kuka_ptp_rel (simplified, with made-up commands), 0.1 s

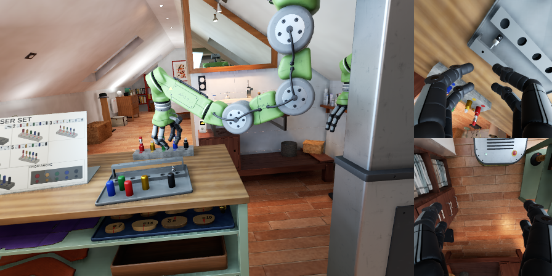R joints -9 -57 95 80 106 164 24, 356 -155 128, 0 0 -100, 0 100 0, 126, tips 18 -74 147, 18 74 147, -18 74 147, -18 -74 147. L joints 67 -5 63 63 76 -148 -44, 318 595 125, 28 2 -96, -69 69 -19, 29, tips 18 22 146, 18 -23 147, -18 -23 146, -18 23 147. Torso joints 723. Base. Camera -585 448 369, 97 -1 -25, -3 -100 -7

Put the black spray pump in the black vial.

R: PTP_REL {A1 0.01, A2 0.65, A3 -1.31, A4 0.56, A5 0.34, A6 -0.36, A7 0.33}
L: PTP_REL {A1 0.01, A2 -1.38, A3 0.23, A4 0.77, A5 -0.63, A6 -1.76, A7 -6.24}
L: GRIP(29.6)
SET_torso({t1 3.6})
